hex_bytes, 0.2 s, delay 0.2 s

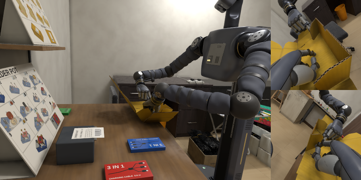R 87 337 1092, 8 96 -27, 26 -28 -92, 0, tips 33 78 95, 28 108 122, 5 40 64, -10 37 59, -22 38 55. L 109 352 881, -2 100 9, 28 9 -96, 0, tips 32 -78 95, 30 -115 119, 5 -40 64, -10 -37 59, -22 -38 55. Base. Camera 1133, 1 22 98, 100 -5 0

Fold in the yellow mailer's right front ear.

7036977398097CC8A0FE980080080080180C7F7800800800800800800800800800800800800800800800FFF8008008007FE812803800800800800800800800800800800800800
